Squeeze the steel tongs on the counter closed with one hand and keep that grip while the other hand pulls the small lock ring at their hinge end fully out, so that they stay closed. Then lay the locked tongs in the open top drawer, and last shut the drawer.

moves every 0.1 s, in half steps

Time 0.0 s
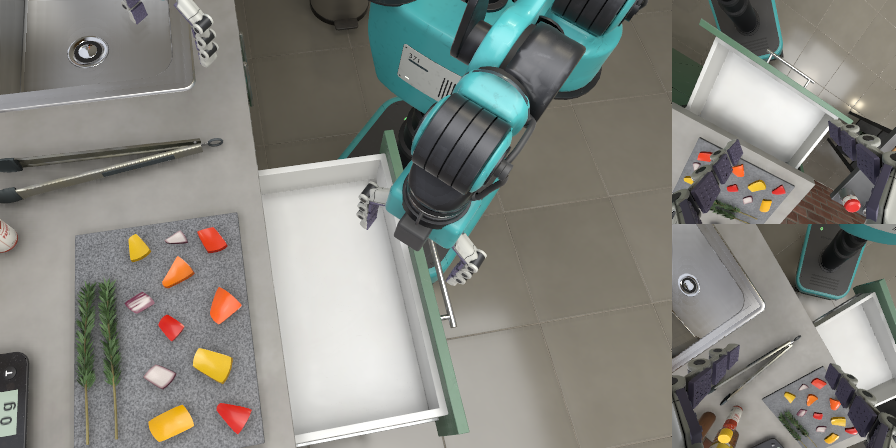C567 R443651389500600500582500443116e518564460 L524658313500600500582500443116e585567396

R502498501500500500462 L501498503500500500460
R496504498500504500500 L501500513499502502460
R490512493500510500500 L498500530496506505460
R478526486500518500500 L492502558489510510500
R465540476500528500500 L487502588485514515460
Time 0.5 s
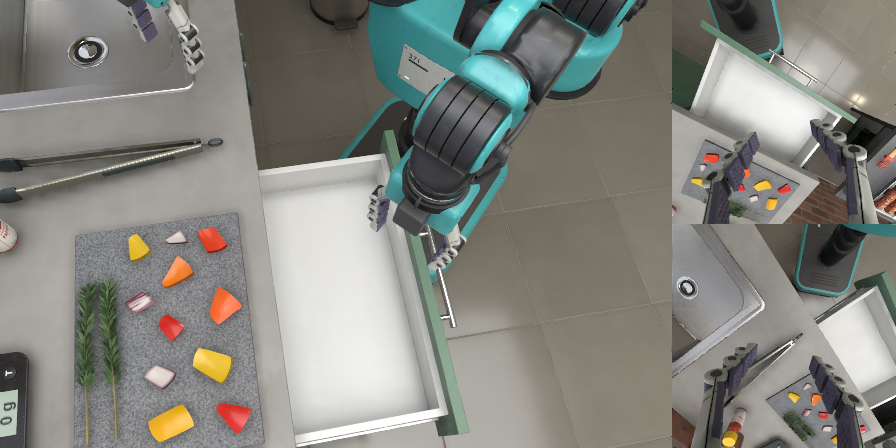C567 R441653387500600500578500438078e516564458 L523658318497600497580501440067e587566399

R456550467500536500500 L484502613480520520460
R447560461499542502500 L483504631479522521470
R444564459499546502500 L482504639477524522500
R440566458499548502500 L480506642476526524500
R441566456500548500500 L478508641475526526500
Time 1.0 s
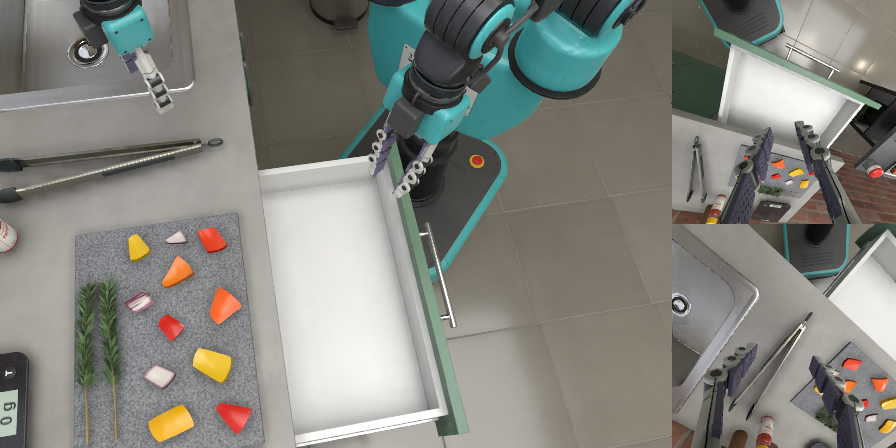C567 R430665379500600500557500418078e505569448 L519659344481597483570501428034e602563419

R441568456500548500500 L478516637477528527500
R445564458499546502500 L474532616480524524500
R447560461499542502500 L469552589486518518500
R456548467499534502500 L468560556491512511500
R465538476499526502500 L473556525
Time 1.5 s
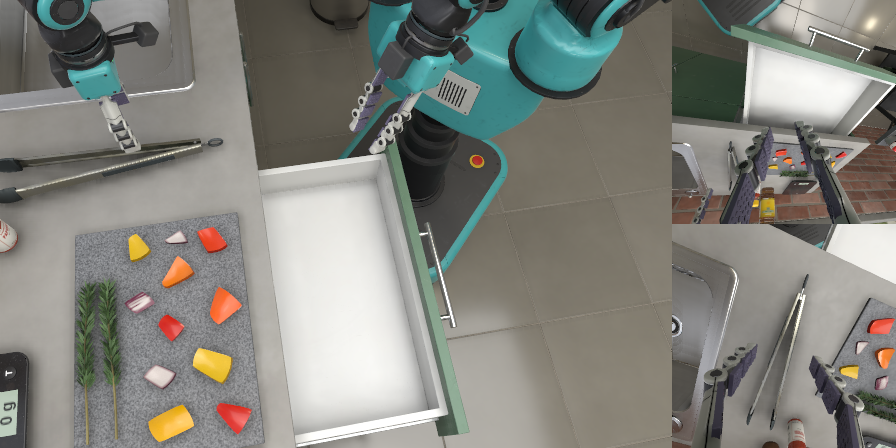C567 R419677371500600501531501405078e493577437 L513667363467591475559499420034e615564427

R479524484497518501500 L481540507
L492522503
hold
R502500501
L502500501
hold
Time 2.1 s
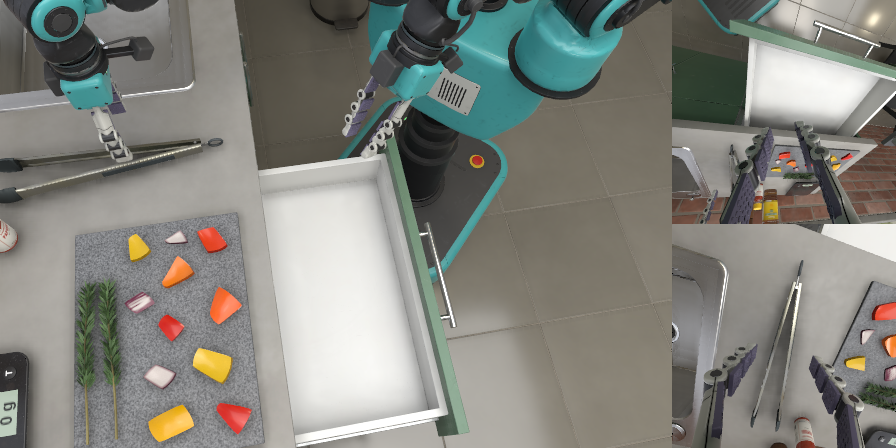C567 R417680369500600500525500403078e490579435 L511671363466591475559500419034e611563424

hold
hold
hold
R504496502
L504498502
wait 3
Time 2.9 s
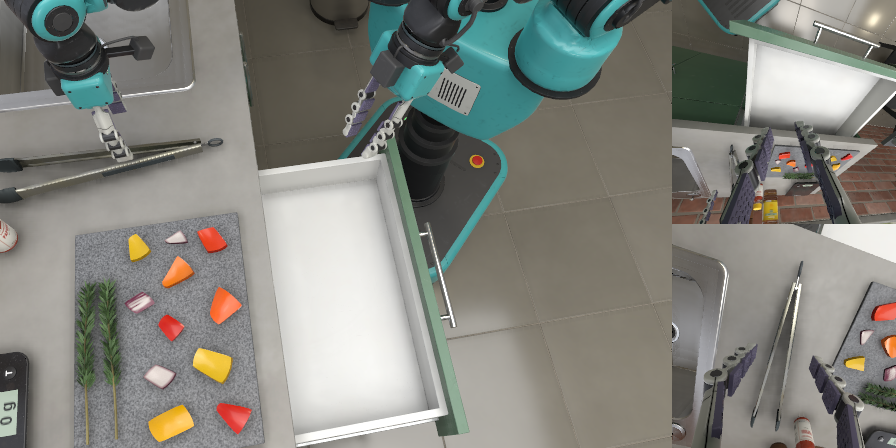C567 R417680369500600500525500403078e491579435 L511671363466591475559500419034e611563424

R499500502
R491514500
R479532497
R467556492
R458572490
R462574492
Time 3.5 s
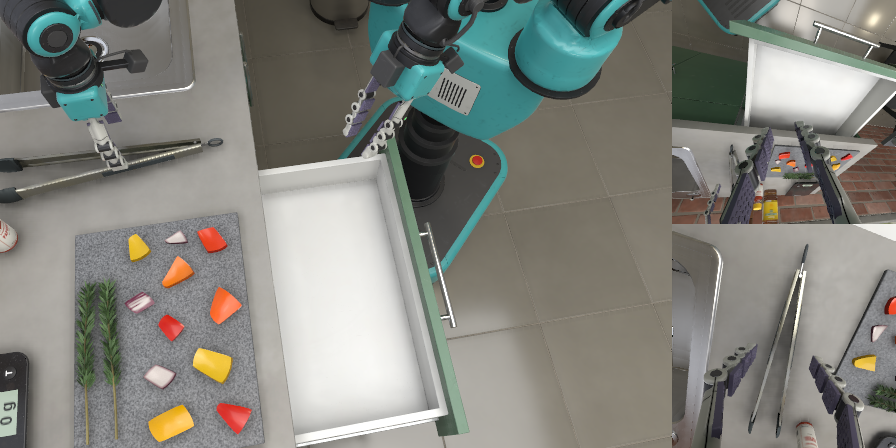C567 R413687368500600500525500403078e486584432 L511671363466591475559500419034e611563424

R472568494
R484560497
R492550499
R497534501
hold
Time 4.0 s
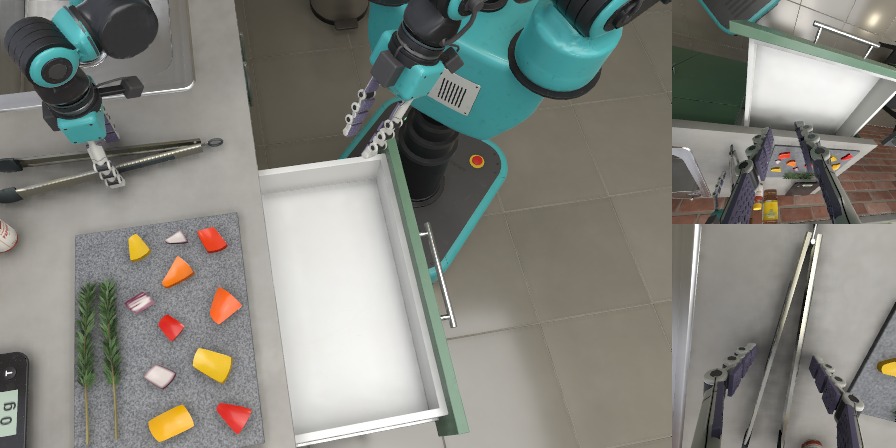C567 R409699367500600500525500403078e480590428 L511671363466591475559500419034e611563424

hold
hold
R502498501500500500460
R502498501500500500460
R502498501500500500460
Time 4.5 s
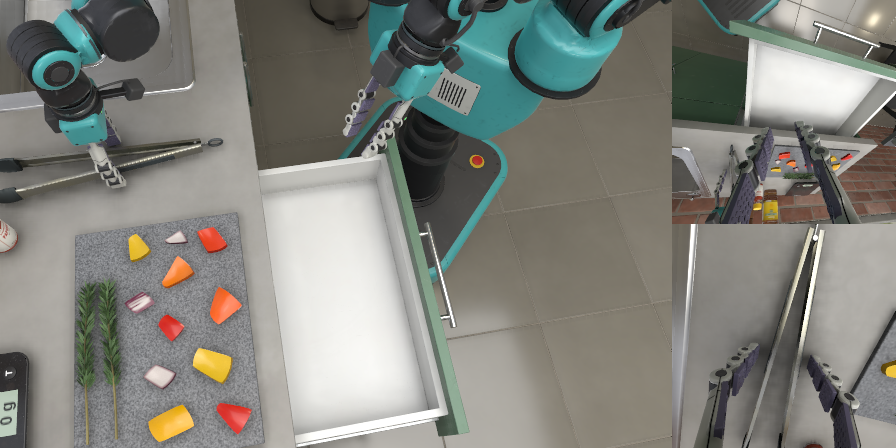C567 R409700367500600500525500403063e480591428 L511671363466591475559500419034e611563424

R502498501500500500460
R502498501500500500461
hold
hold
hold
R504494502
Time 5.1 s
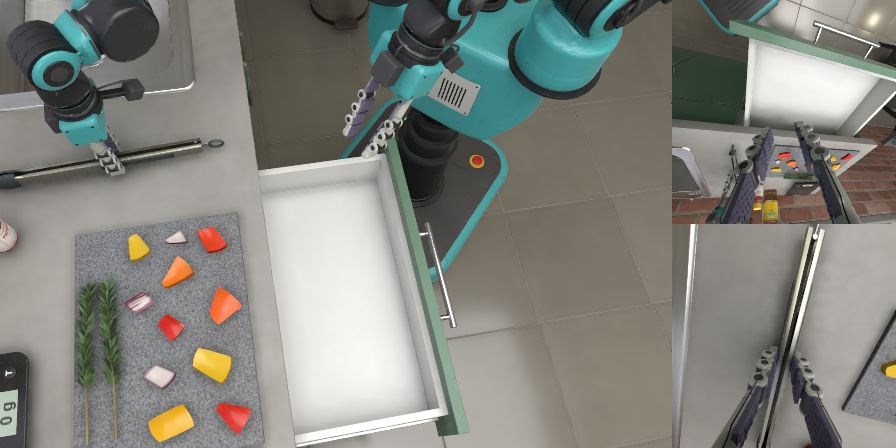C567 R409700367500600500525500403018e480591428 L511671363466591475559500419034e611563424

R510480502
R518460504
R538438499500498500500
R557424490502496501500
R579434474502490501500
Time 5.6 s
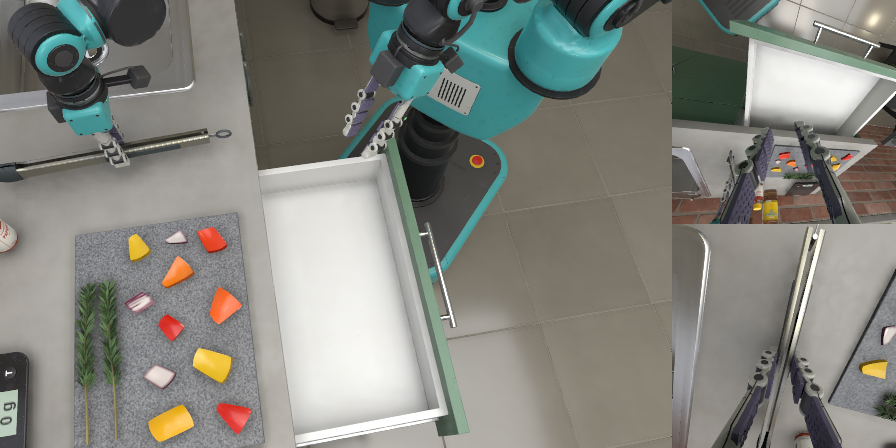C567 R415690367500600500526500403018e484586430 L511671363466591475559500419034e611563424

R596452458500484500500
R606470445500480500500
R608480439500480500500
R609486437500480500500
R612488436498480499500
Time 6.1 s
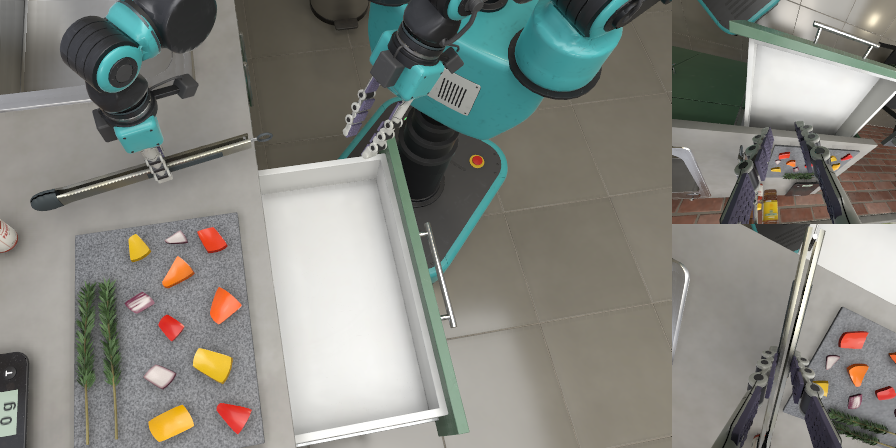C567 R435685356499600500538501408018e495580430 L511671363466591475559500419034e611563424

R612488436498480499500
R612488436498480499500
R610488435500480500500
R610490435500480500500
R607490436500480500500
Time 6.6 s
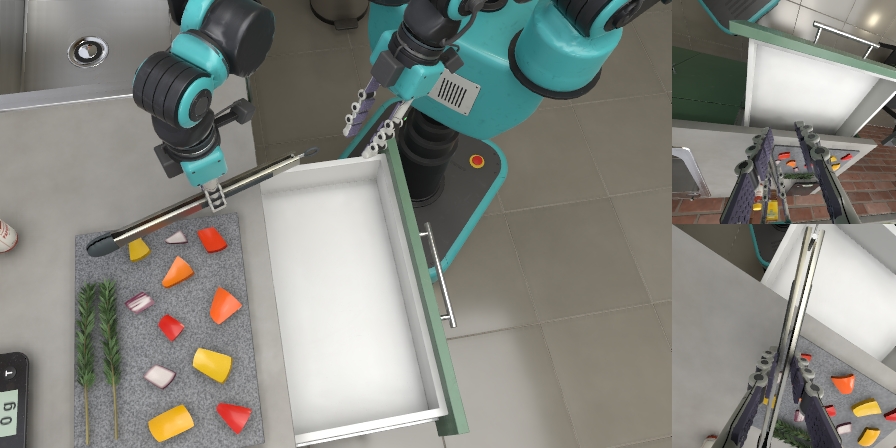C567 R457683343499600500551501414018e503579426 L511671363466591475559500419034e611563424

R603490441498480499500
R586490451499484497500
R567492464499488497500
R540494479
hold
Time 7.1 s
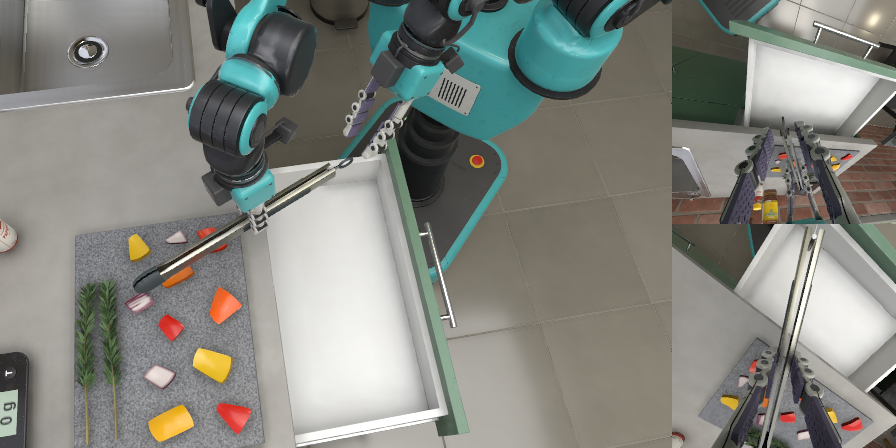C567 R471682334500600500558500419018e509579423 L511671363466591475559500419034e611563424

R508498497
hold
hold
R502498501
L499502502
L497512497500504500500
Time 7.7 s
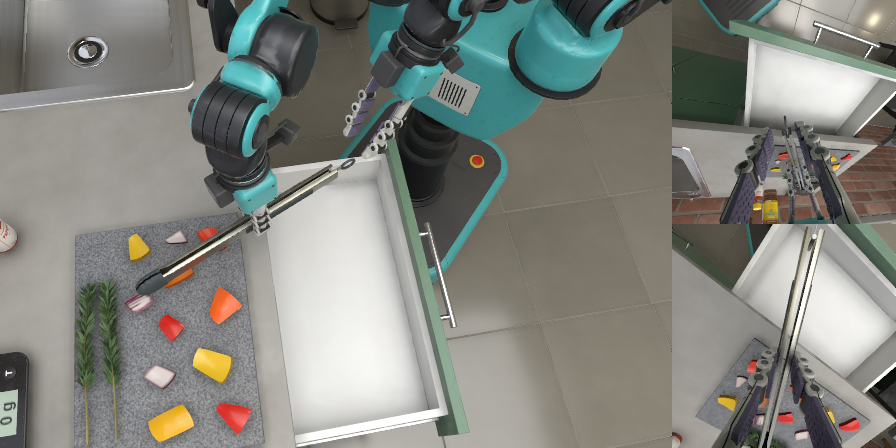C567 R471682334500600500558500419018e509579423 L511671363466591475559500419034e611563424

L493524492500506500500
L489536486500510500500
L487542485500510500500
L487542485500508500500
L488540488
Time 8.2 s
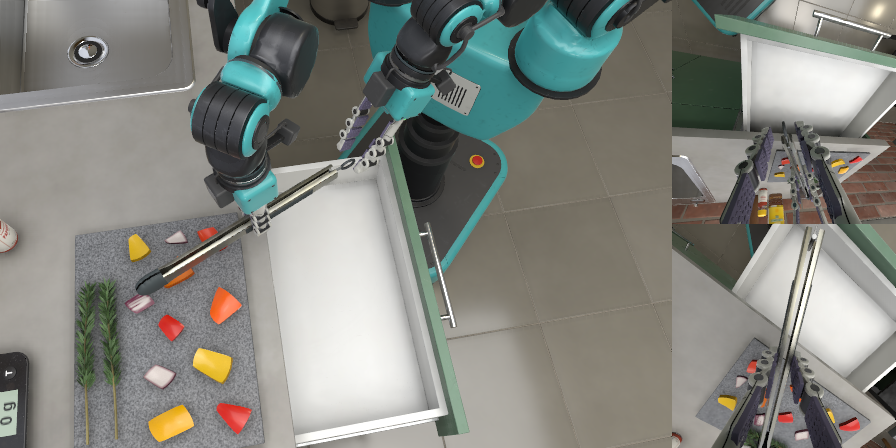C567 R471682334500600500558500419018e509579423 L509679360464591477554500416034e603563419

L489534491
L490530493500502500500
L493520497
hold
hold
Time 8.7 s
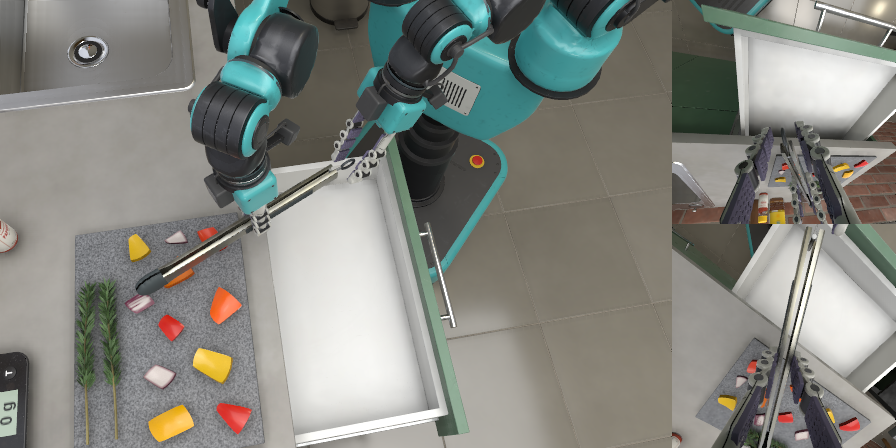C567 R471682334500600500558500419018e509579423 L507683359464591477553500415034e596563415

hold
L502500501500500500466
hold
hold
L501498503
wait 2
